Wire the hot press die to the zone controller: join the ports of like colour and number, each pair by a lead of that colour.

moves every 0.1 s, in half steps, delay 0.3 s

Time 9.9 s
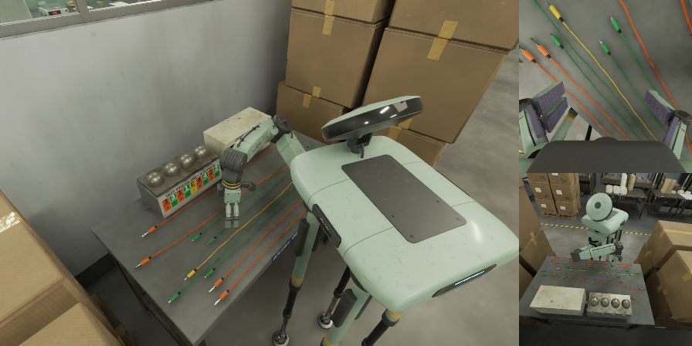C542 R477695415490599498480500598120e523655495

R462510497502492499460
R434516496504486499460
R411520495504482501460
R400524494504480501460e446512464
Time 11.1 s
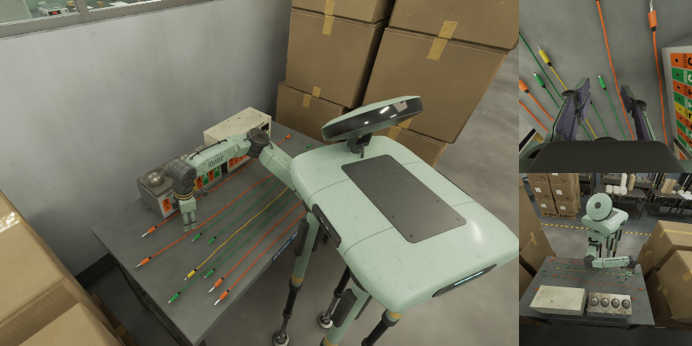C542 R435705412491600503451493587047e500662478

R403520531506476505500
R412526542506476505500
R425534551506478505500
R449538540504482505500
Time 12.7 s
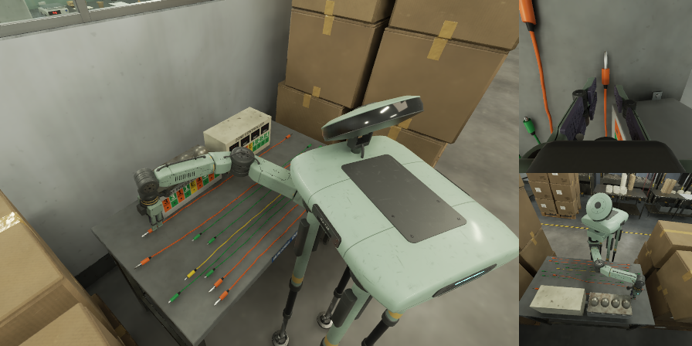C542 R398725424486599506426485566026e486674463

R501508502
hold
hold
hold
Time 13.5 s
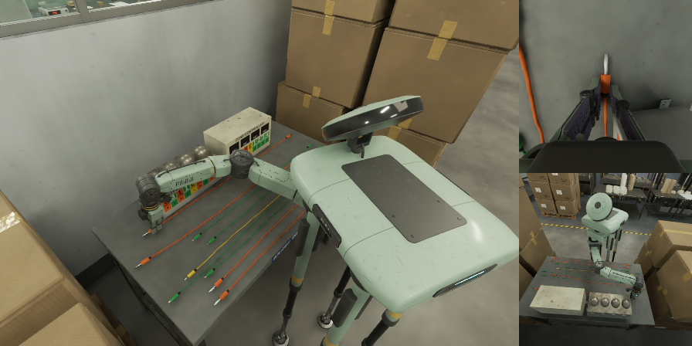C542 R398731424485599506426484565014e486678463

R542414502498534499500e520448513
R563426502497536497500e527456528
R575438507497536497500e535462540
R579448512497536497500e540466544
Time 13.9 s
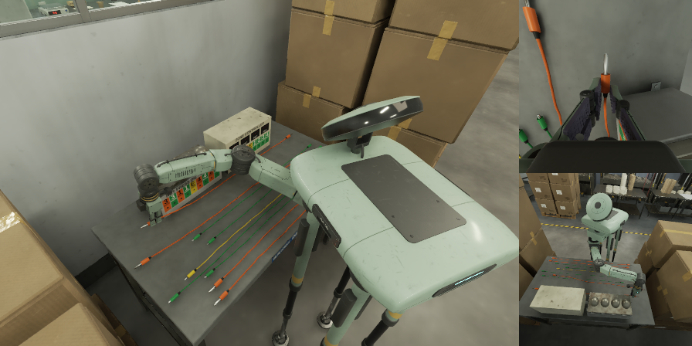C542 R401717424486599507435486575014e487672463

R578460519497538497500e543472546
R578466525496538495500e545476547
R574476532494538495500e548482549
R572484539495538497500e553486553
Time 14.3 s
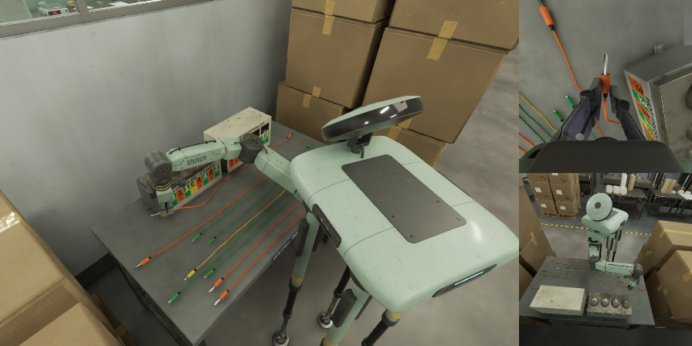C542 R417704426489599508457488589014e494663471

R568496547495536497500e556494555
R568502555495538497500e560496555
R564512560495536497500e564502554
R562518567496538499500
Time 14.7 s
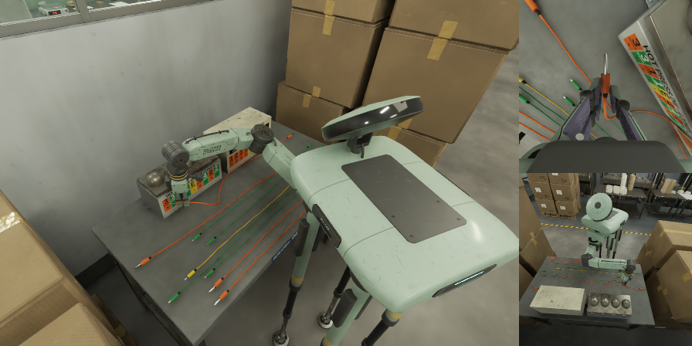C542 R432699433492599508483491598014e504659481

R561524572496536499500
R561530578498538499500
R559532581498538499500e581516547
R556532577496536501500e583514540
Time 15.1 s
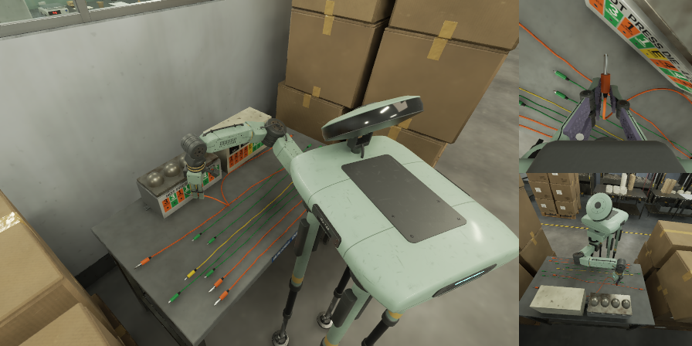C542 R445702447494600506510495599014e518659493

R554534578496536501500e582518536
R550536577496536501500e576520530
R534540573496536501500e561520522
R518544568498536501500
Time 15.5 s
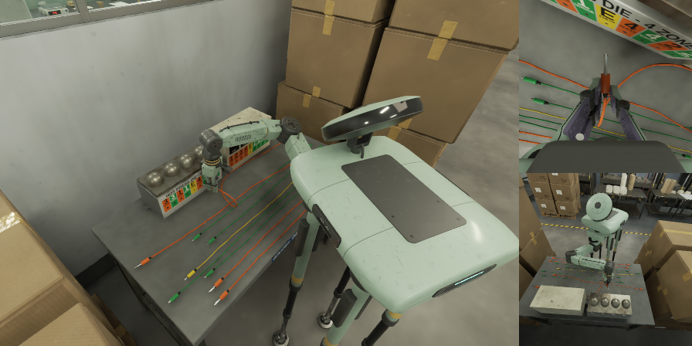C542 R458709463495600504537498593014e535663504

R499540552498528501500
R486530531500518500500
R487518514
hold
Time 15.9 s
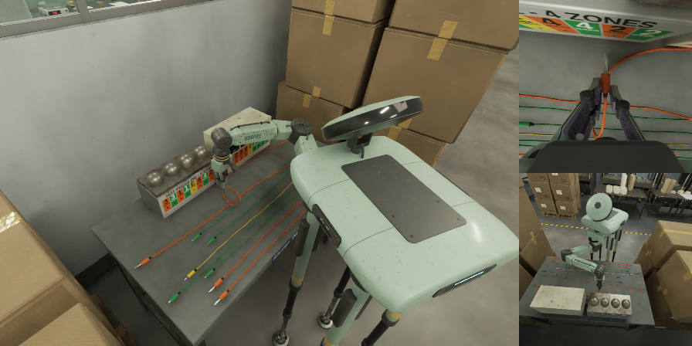C542 R464717479496600503560500580014e549668509

R498500501501500502500
hold
hold
R494498500
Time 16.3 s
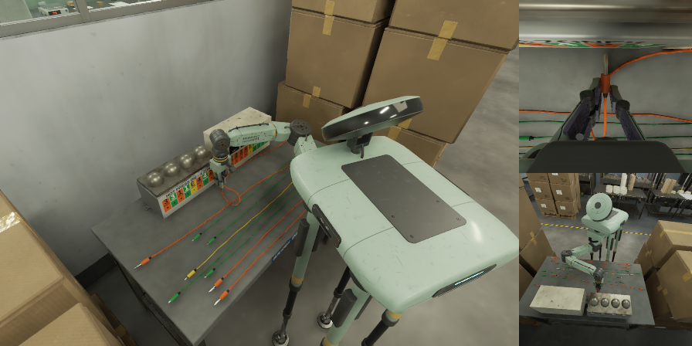C542 R462721481496600503564500577014e548670510

R488498503
R481498512
R477500519
R473500522
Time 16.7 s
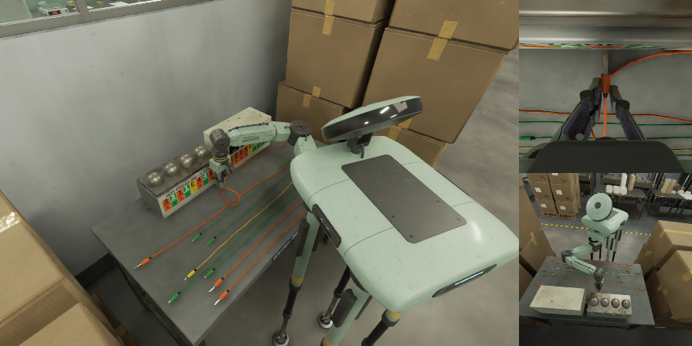C542 R461720482495600503564500577014e548670510

R475500520
R478500519
R480500518e491496497
R480500516e495494497
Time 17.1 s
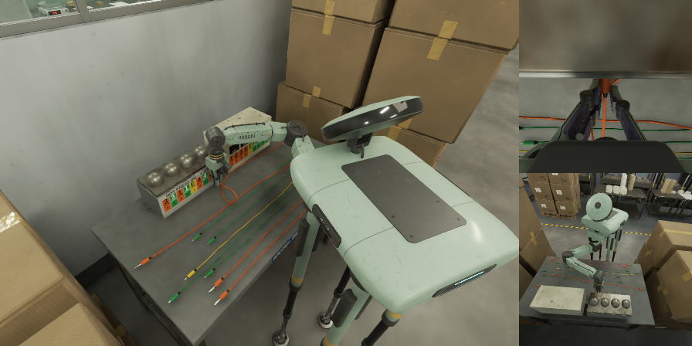C542 R456720485496600503564500577014e545671509

R485500513
R488500510
hold
hold
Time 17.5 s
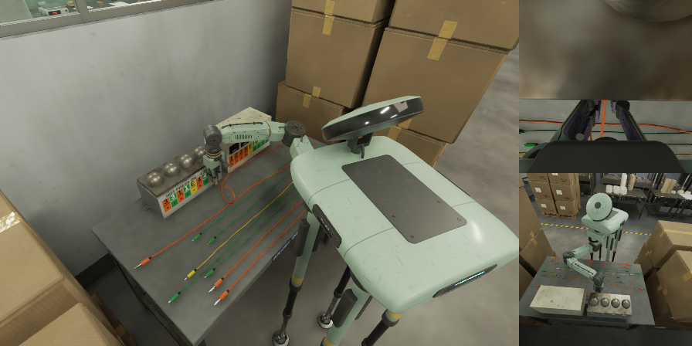C542 R454720487497600502564500577014e542670509

R496500501
R503500497
hold
R503498495
hold
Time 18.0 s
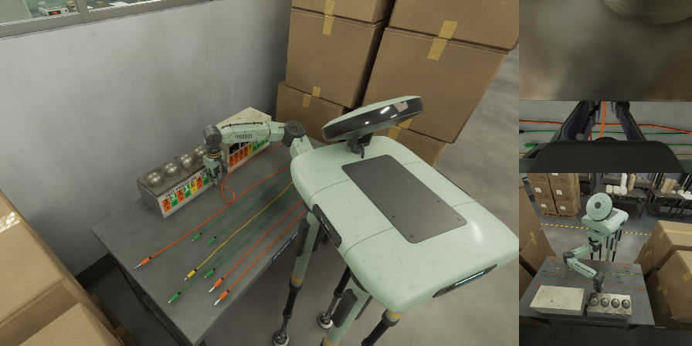C542 R454720487496600503564500577014e542670509

hold
R500500500
hold
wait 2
R502500499500500500511
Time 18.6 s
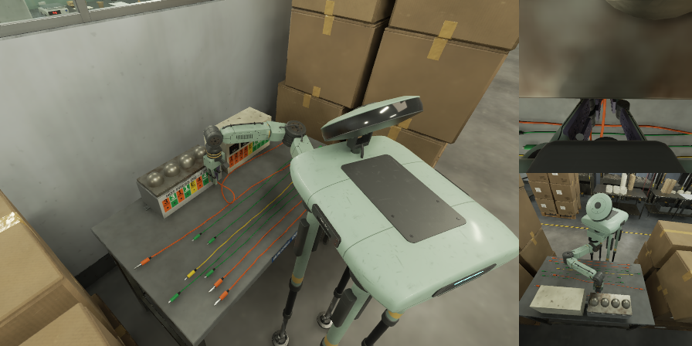C542 R454721487495600503564500577014e543670509

hold
hold
hold
R501492498
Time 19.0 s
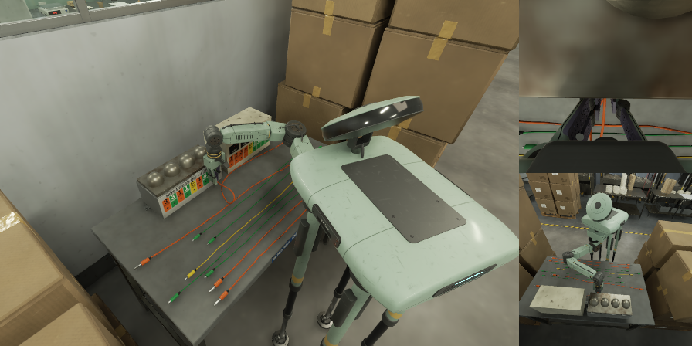C542 R454721487495600503564500577017e543671509

R505474494
R520456490500504500500
R552450485500512500500
R582458488500520500519e573470506
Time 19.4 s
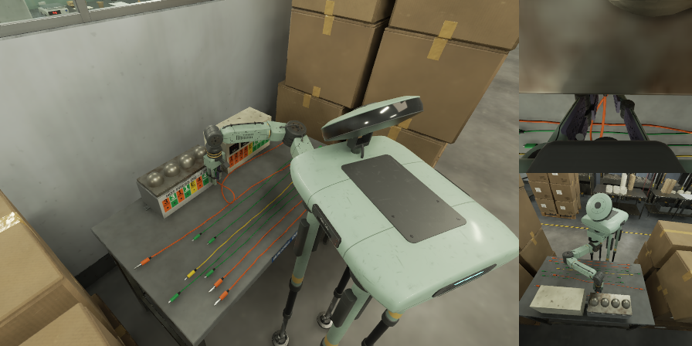C542 R454719487495600503564500577025e543670509

R600476506500528500500e593476506
R600492527500536500500e602490506
R600500548499540498500e605500502
R590500559499538498500e599500496
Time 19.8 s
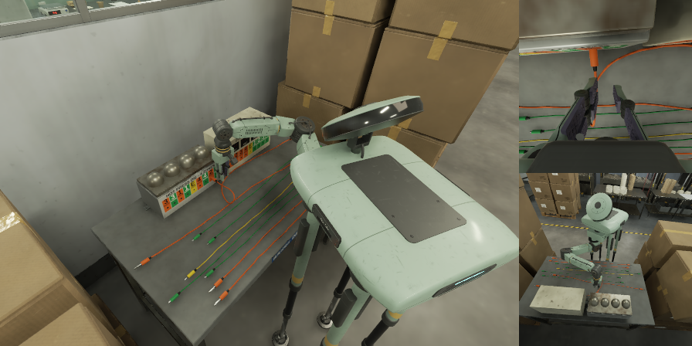C542 R467710485495600504571500570028e552665509

R587500570499538498500e595502491
R583500576500538500500e590508488
R578500579500538500500e579506485
R574500582502538499500e572502481
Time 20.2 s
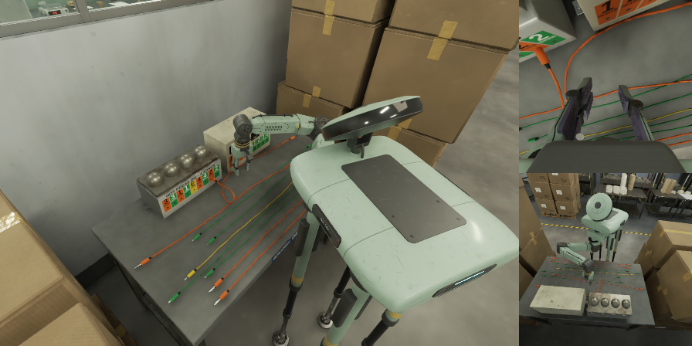C542 R487710495496600506588501547044e574664510

R575500584501538498500e563500479
R573500585501536498500
R573500585502536499500
R573500585502536499500
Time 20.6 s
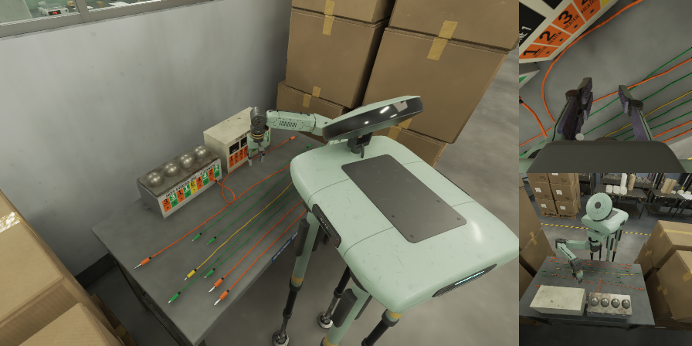C542 R503710513498600507598501521044e592665507

R573500587502538499500e539502482
R571500585502536499500e532496482
R572500583502536499500e527494484
R573500585502536499500
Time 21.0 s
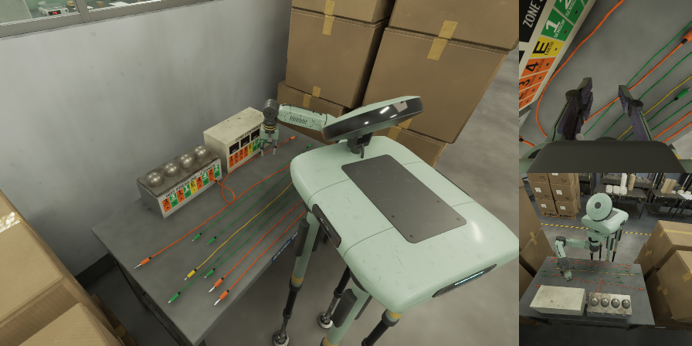C542 R519709531500600507600501494044e603667503

R572500589502538499500
R568502588502538499500
R564502590501538498500e491498505
R559504595501538498500e478496511
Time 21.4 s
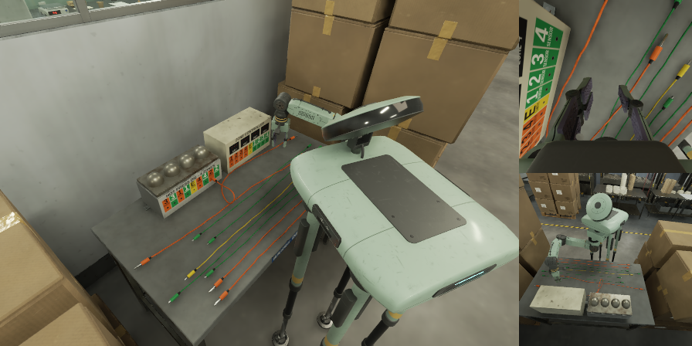C542 R534710549502600507595501467044e609667500

R550504600503538497500
R541510603504538499500
R526520603504536499500
R513532588501528498500
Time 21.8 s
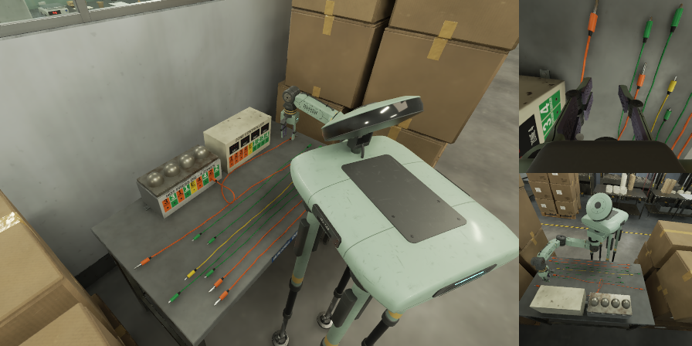C542 R547710569505600506582500443044e607667501

R506540555501518498500
R502538527e485514506
R498522509
hold
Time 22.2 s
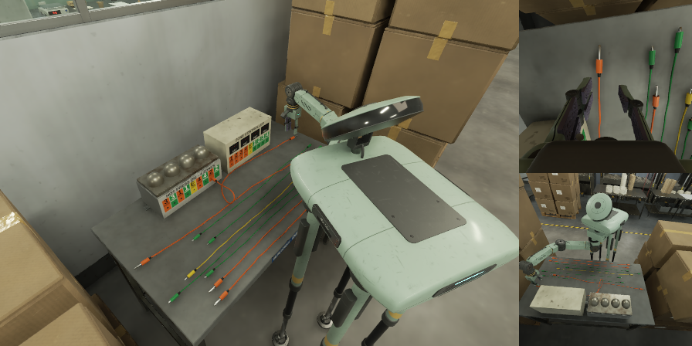C542 R553715589507600505566499425044e594671508

hold
hold
hold
hold
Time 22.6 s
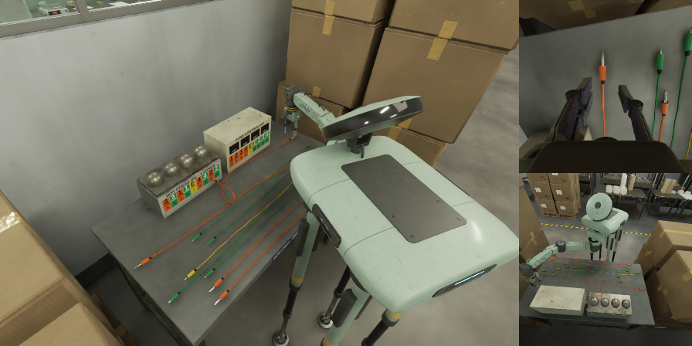C542 R553719590508600506565499424044e592673509

R498500501
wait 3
R499510502500502500482
R499524502
R499544504
R500554506502500501500
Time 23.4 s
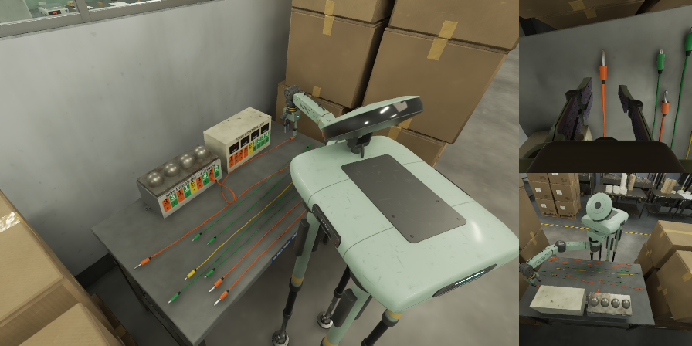C542 R553719590508600506565500424044e592673509

R502550506
R501534504500500500475
R501518502
hold
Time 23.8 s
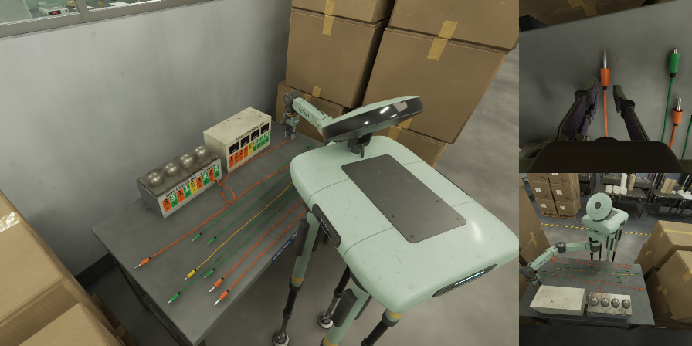C542 R552728591507600507564501423026e592677509

R502502499
hold
hold
R499482498500498500500
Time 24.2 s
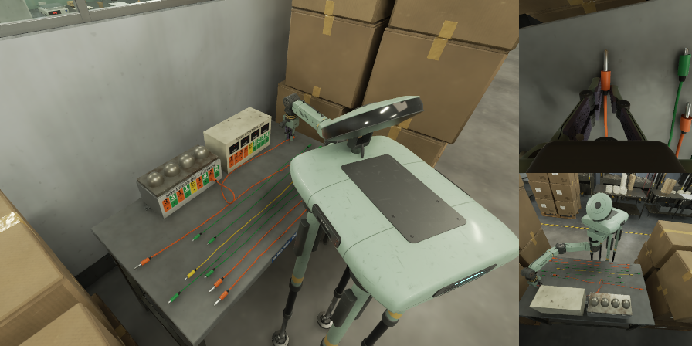C542 R552732592507600507564500423014e592680510

R499460496500496500500e500474494
R497436488500484500500e502462493
R494426479500472500500e511460488
R489442457500464500500
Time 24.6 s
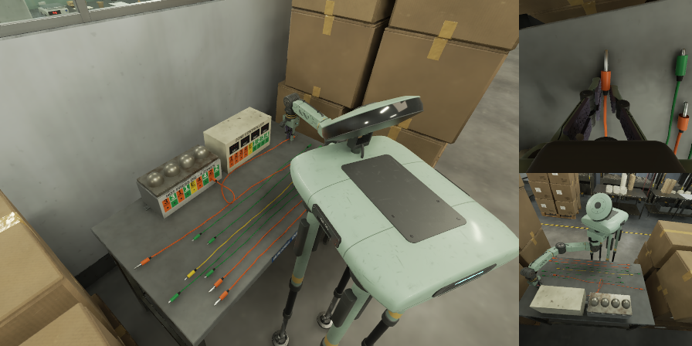C542 R553729592507600507565500424014e593679510

R487466435500464500500
R481484420498462501500
R474490418498462501500e549492475
R467494418498462501500e539492478
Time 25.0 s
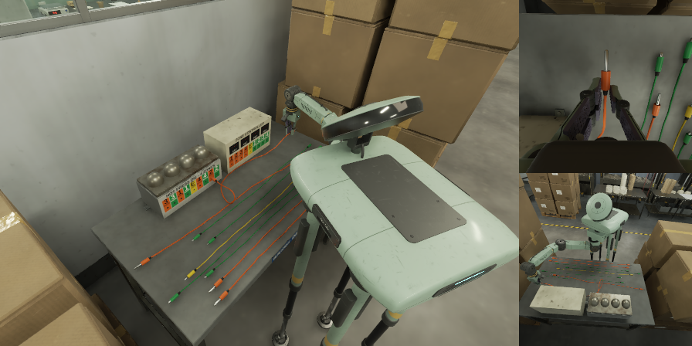C542 R551717585506599509579501439013e596672507

R462496420498462501500e534496480
R457496423498462501500e521500487
R453498424498460501500e514500492
R449498427498460501500e507500496
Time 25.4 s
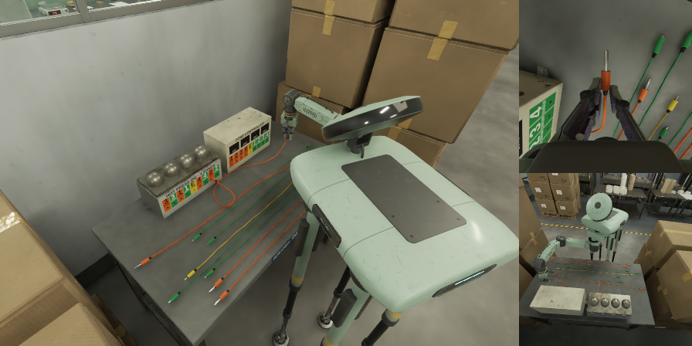C542 R545714568504599510593500463013e608670501

R446500430498462501500
R439502428498462501500
R438502433498462501500
R438502433498462501500e479500513
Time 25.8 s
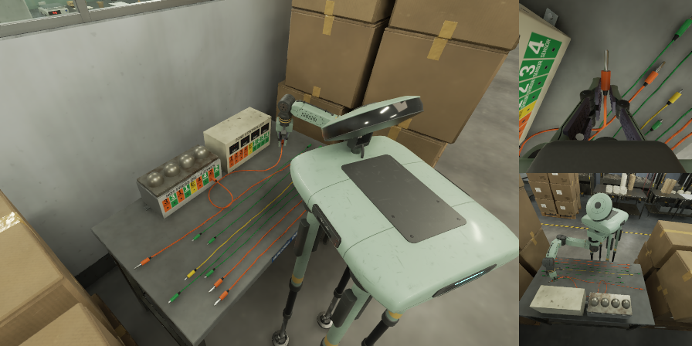C542 R536714552501599511600500491013e611669499

R439500435500462500500e473498514
R437500433500462500500e471498515
R437502435498462501500e467500516
R437502433498462501500
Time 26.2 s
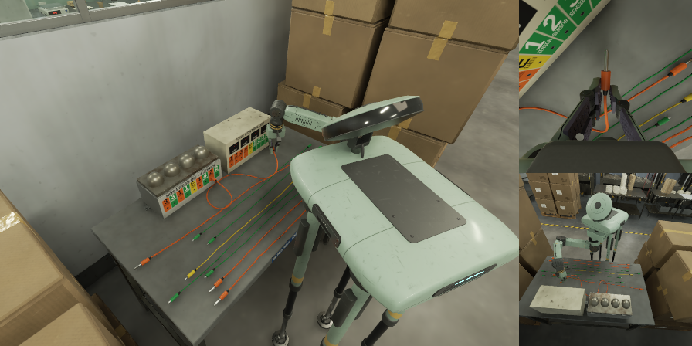C542 R523714537498599510598500519013e609670501

R437502433498462501500
R438502437500462500500
R437506443500462500500e451502519
R439516457500462500500e451506519
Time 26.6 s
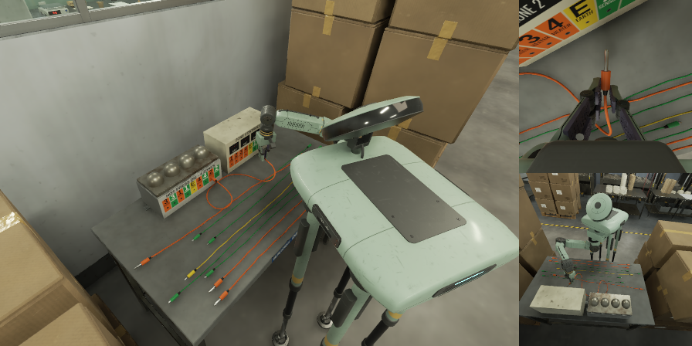C542 R510714523496599509589500545013e602670504

R440524474498462501500e451514519
R453528497498470501500
R468528512501480502500
R483518511501490502500
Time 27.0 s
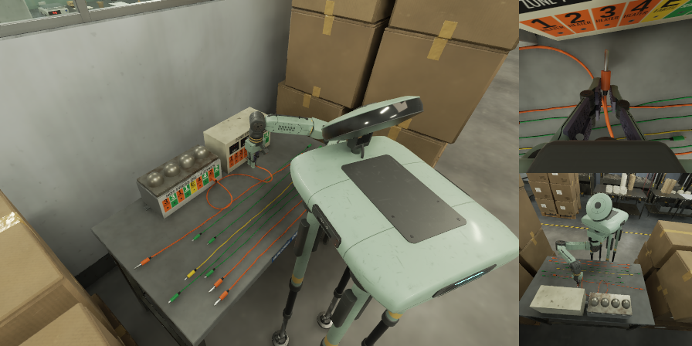C542 R497717512494600508573499569013e591671509

hold
hold
hold
hold
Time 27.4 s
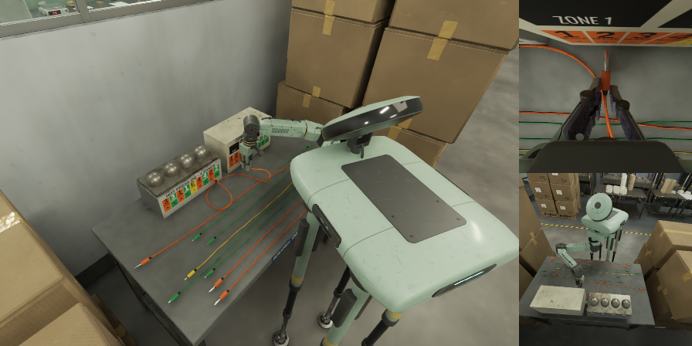C542 R491721513492600506563500577013e585674511

R497498505502498501500
R490498509503496503500
R482500516
R477502519
R475500522504500505500
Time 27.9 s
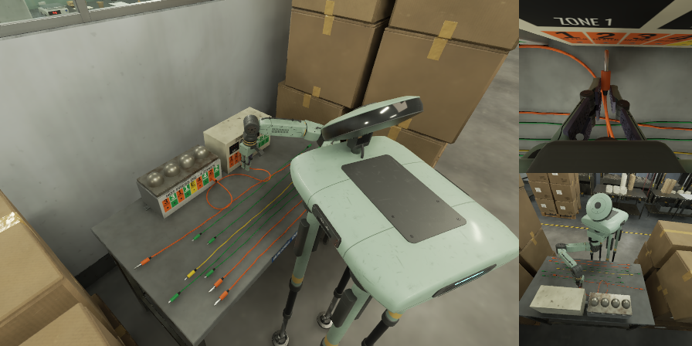C542 R490721514492599507563500578013e585674511

R477500521507500508500
R478500519509500508500
R478500519
R478500519506502507500
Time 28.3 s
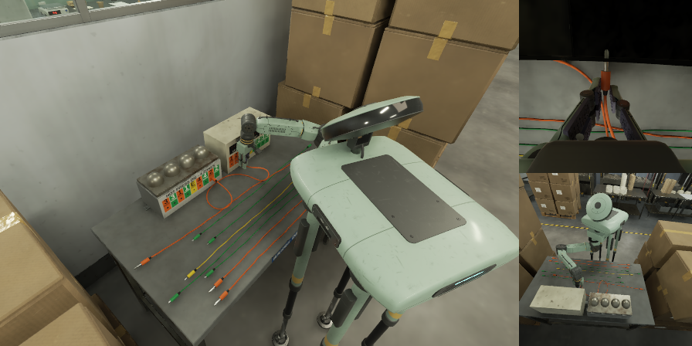C542 R486721517490599507562500579013e581675512

R484500515
R487500512
hold
hold
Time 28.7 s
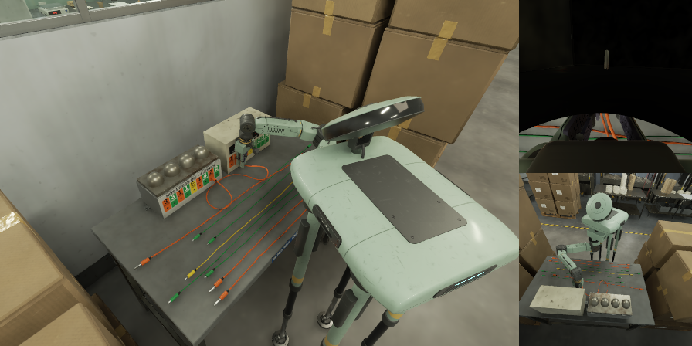C542 R484721519488599510562500579014e580676512

R499500504
R504500499e518496497
R505500496
hold
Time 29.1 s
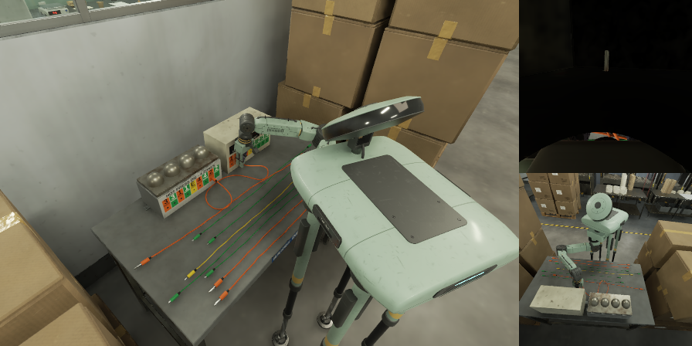C542 R483721520488599510562500579013e579676512

hold
R500500500
hold
hold
hold
